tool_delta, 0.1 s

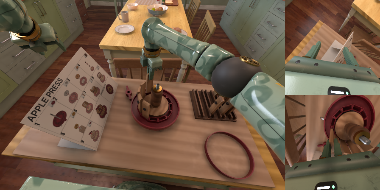R 38 396 431, 0 100 0, 37 0 -93, 11. L -365 264 442, -18 82 54, 95 -1 32, 72. Base. Head 7 52. Camera 598, 0 78 62, 100 0 0

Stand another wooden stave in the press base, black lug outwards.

R501500501500500500489 L500500500 B500500500
